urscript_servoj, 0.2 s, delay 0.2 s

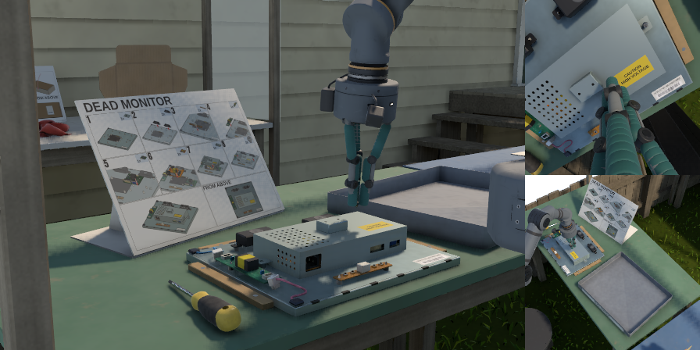R joints 74 -99 41 92 -19 49 8, 506 12 110, 11 -3 -99, 13 -99 4, 7. Torso joints 815. Base. Camera -252 756 362, 79 -57 -20, -59 -81 0
servoj([1.2892, -1.7198, 0.7126, 1.6093, -0.3271, 0.8580, 0.1472])
rq_move(241)
set_torso([0.815])
set_base([0.000, 0.000, 0.0000])

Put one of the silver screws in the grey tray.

servoj([1.5127, -1.7032, 0.6336, 1.8155, -0.3076, 0.6279, -0.0496])
rq_move(255)
